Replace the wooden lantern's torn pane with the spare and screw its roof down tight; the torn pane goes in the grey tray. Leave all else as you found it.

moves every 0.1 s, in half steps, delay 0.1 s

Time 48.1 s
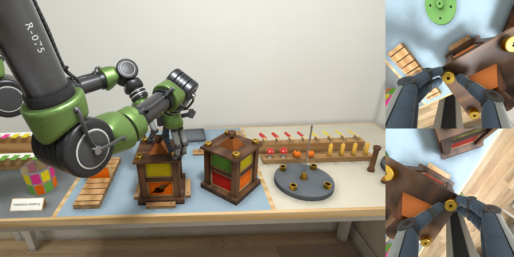C525 R481608439502600495549494413023t500480645i512520646m488520646e447553353 L454608468496600504573505432025t500521644i512480646m488478647e373551424

R503500503502630499500m500501500 L495500497500632500500
R501500502503584497500t500498500m500501500 L496500495500586500500
R500498503 L497498497
R497500500502516499500
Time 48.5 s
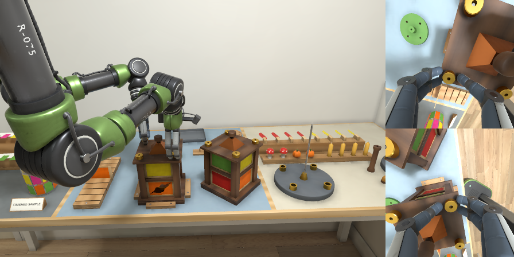C525 R482608440499600494486494401027t500477645i512521646m488522646e443554347 L453608468499600506517506402028t500523645i512478647m488478647e381548430

hold
hold
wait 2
Rt500504500i500496500m500495500 Lt500495500i500505500m500505500
R499498498500496500500 L499498498498496501500
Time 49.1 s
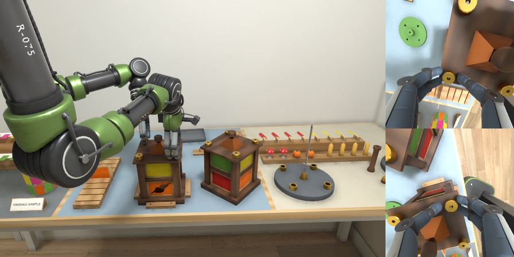C525 R482608440499600495482495402027t500477645i512521646m488522646e443554347 L453608467500600506513506401028t500523645i512478647m488478647e382548430

R499498498500494500500 L497498497498494501500t500495500i500505500m500505500
R499498498500492500500t500504500i500496500m500496500 L497500497497492500500t500499500i500501500m500501500
R499498498501468502500t500503501i500501501m500501500 L497500497499470498500t500493497i500505498m500506498
R497498500501426502500t500499500i500501500m500499499 L499500498499426498500t500487494i500511496m500511496
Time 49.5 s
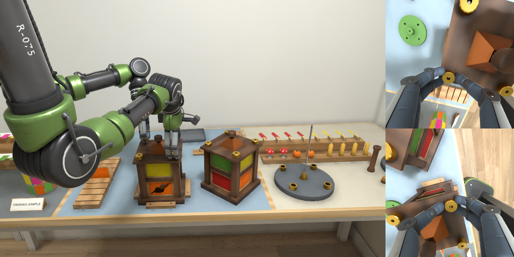C525 R482608440499600495486495401019t500482645i512518646m488518647e443554347 L453608467499600505516505401019t500518645i512482647m488482647e381548430

R497498500501388502500t500505498i500495498m500494498 L500498497499388498500t500483493i500514495m500514495
R494498500503362500500t500512494i500489496m500488496 L502498499499362498500
R494496500504352502500t500517492i500487495m500487495 L502498499499352498500m500513495
R494496500504346502500t500516493i500489496m500488496 L502498499499348498500
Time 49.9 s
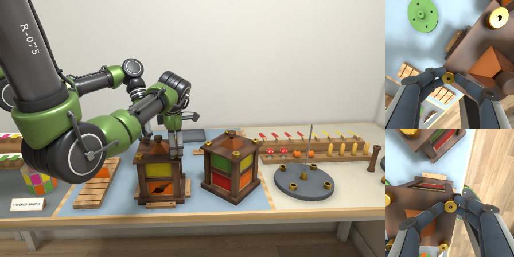C525 R482608439502600494532494406016t500482645i512516646m488516646e445553350 L453608467497600504559505420015t500516644i512484646m488484646e376550427

R494496500503346503500m500488496 L500498500500346500500
R496496495501346502500 L498498501500346500500
R496496495500370503500i500489496 L500498503502370499500
R496496495498414501500 L501498502503416497500
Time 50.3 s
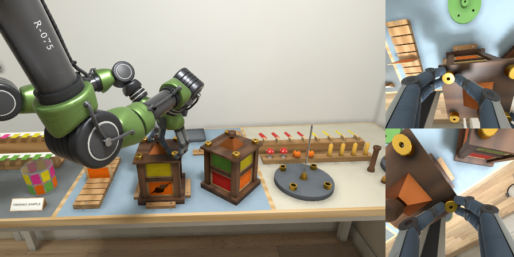C525 R481609439505600498592495460015t500483644i512516645m488515646e451551359 L453608468494600500599506490015t500516644i512484646m488484646e368553420

L500498500
hold
L500498500502494499500
hold
